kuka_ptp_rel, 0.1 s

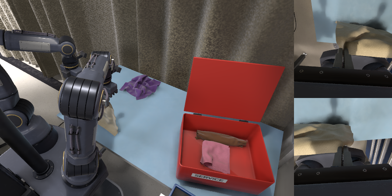R joints -45 10 -14 108 -11 78 35, 317 -97 228, -12 0 -99, 1 -100 0, 2. L joints -41 10 -10 109 -12 78 37, 317 100 228, -12 0 -99, 1 -100 0, 2. Torso joints 515. Base. Camera -75 -577 868, 59 38 -72, 54 -84 0

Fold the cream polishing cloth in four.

R: PTP_REL {A1 0.38, A2 0.72, A3 -0.17, A4 -0.42, A5 0.17, A6 -0.10, A7 -0.49}
R: GRIP(0.0)
L: PTP_REL {A1 0.35, A2 0.45, A3 -0.15, A4 -0.24, A5 0.20, A6 -0.32, A7 -0.43}
L: GRIP(0.2)
